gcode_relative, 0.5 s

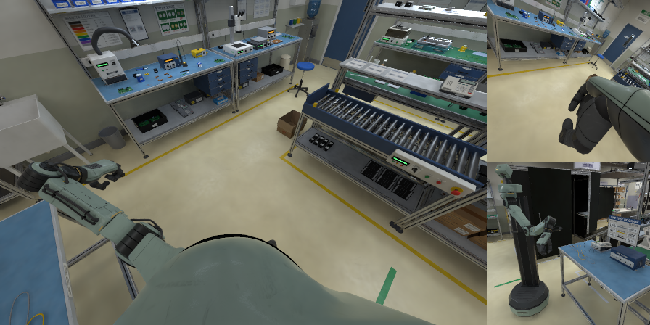R 612 476 267, 7 11 -99, 86 -51 0, 9, tips 22 36 128, 23 77 130, 8 53 89, -14 48 80. Base. Head -12 50. Camera 106 -15 876, 63 -13 -77, -20 -98 0

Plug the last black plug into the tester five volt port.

G91 G1 X0.0 Y0.0 Z0.0 A0.0 B0.0 C0.0 S9.6
M100 (base) 144.5 18.0 14.4
